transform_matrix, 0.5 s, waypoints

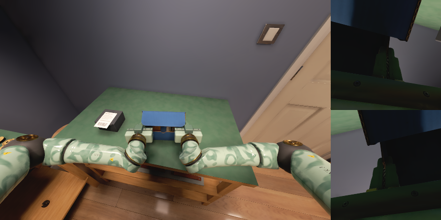R 532 -106 120, 98 -4 -21, 4 100 1, 2. L 538 101 117, 98 -3 -22, 2 100 -2, 2. Base. Camera 164 -2 541, 74 -2 -68, -2 -100 0
right matrix: -0.212 0.038 0.977 0.532 0.015 0.999 -0.035 -0.106 -0.977 0.007 -0.212 0.120; gripper: 0.002
left matrix: -0.220 0.021 0.975 0.538 -0.016 1.000 -0.025 0.101 -0.975 -0.021 -0.219 0.117; gripper: 0.002
base: 0.000 0.000 0.000

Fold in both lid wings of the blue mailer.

right matrix: -0.221 0.031 0.975 0.528 0.015 0.999 -0.028 -0.106 -0.975 0.008 -0.222 0.118; gripper: 0.016
left matrix: -0.227 0.016 0.974 0.540 -0.012 1.000 -0.019 0.101 -0.974 -0.016 -0.227 0.117; gripper: 0.000
